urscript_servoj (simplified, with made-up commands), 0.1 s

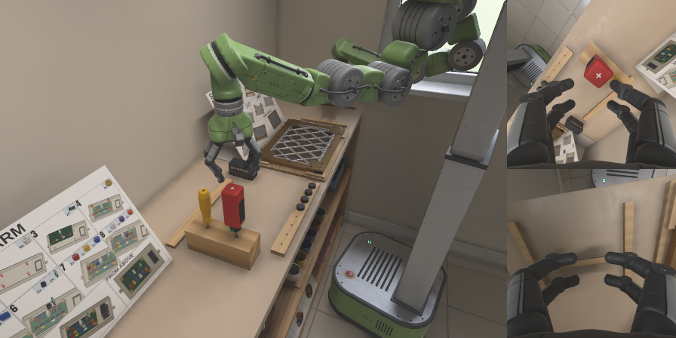R joints 0 -29 79 53 47 -130 -49, 459 -194 70, 0 0 -100, -10 100 0, 36, tips 18 -26 131, 18 26 131, -18 26 131, -18 -26 131. L joints 67 36 53 26 112 158 -82, 299 710 259, 0 -1 -100, 60 80 -1, 52, tips 18 34 146, 18 -34 146, -18 -34 146, -18 34 146. Torso joints 787. Base. Camera -119 1158 676, 52 -64 -56, -79 -61 -3
right: servoj([-0.0049, -0.5008, 1.3834, 0.9202, 0.8149, -2.2607, -0.8499])
right: rq_move(183)
right: set_thumb([0.018, -0.026, 0.131])
right: set_index([0.018, 0.026, 0.131])
right: set_middle([-0.018, 0.026, 0.131])
right: set_ring([-0.018, -0.026, 0.131])
left: servoj([1.1682, 0.6313, 0.9323, 0.4558, 1.9486, 2.7513, -1.4399])
left: rq_move(150)
left: set_thumb([0.018, 0.034, 0.146])
left: set_index([0.018, -0.034, 0.146])
left: set_middle([-0.018, -0.034, 0.146])
left: set_ring([-0.018, 0.034, 0.146])
set_torso([0.787])
set_base([0.000, 0.000, 0.0000])

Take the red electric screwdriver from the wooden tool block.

right: servoj([-0.0038, -0.4996, 1.3826, 0.9195, 0.8144, -2.2608, -0.8509])
right: set_thumb([0.018, -0.026, 0.132])
right: set_middle([-0.018, 0.026, 0.130])
left: servoj([1.2006, 0.7090, 0.7817, 0.5260, 1.9991, 2.6958, -1.3440])
left: set_index([0.018, -0.034, 0.147])
left: set_middle([-0.018, -0.034, 0.147])
left: set_ring([-0.018, 0.034, 0.147])
set_base([0.000, 0.000, 0.0001])
